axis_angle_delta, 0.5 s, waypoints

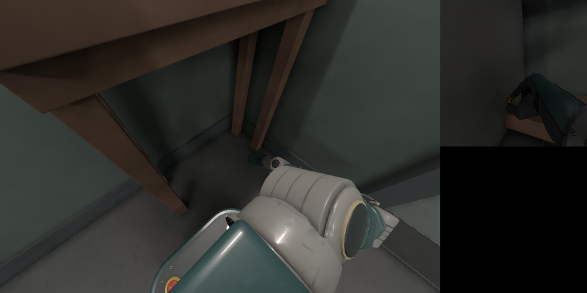R 298 -496 50, 35 -52 -78, 83 55 0, 4, tips 15 34 125, 16 59 126, 6 45 62, -10 43 56, -22 42 51. Base. Head -42 55. Camera 103 -51 816, 43 -38 -82, -67 -74 0

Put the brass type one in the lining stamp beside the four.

position: -6.9 4.5 0.7; rotation: 0.56 0.54 0.63 19.7; gripper: 0.0; thumb: 0.2 1.5 -0.5; index: 0.3 -1.5 -0.5; middle: 0.0 0.0 0.0; ring: 0.0 0.0 0.0; little: 0.1 0.0 0.1
base: 0.0 0.0 0.0
